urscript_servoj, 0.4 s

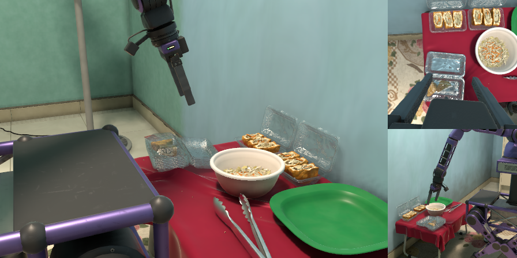R joints -40 74 -4 86 -53 13 99, 509 296 189, 32 -5 -94, -16 -99 0, 78. Torso joints 2. Camera 161 -570 434, 37 87 -33, 92 -39 -1
servoj([-0.6932, 1.2850, -0.0650, 1.4930, -0.9312, 0.2313, 1.7363])
rq_move(8)
set_torso([0.002])

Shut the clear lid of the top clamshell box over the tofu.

halt
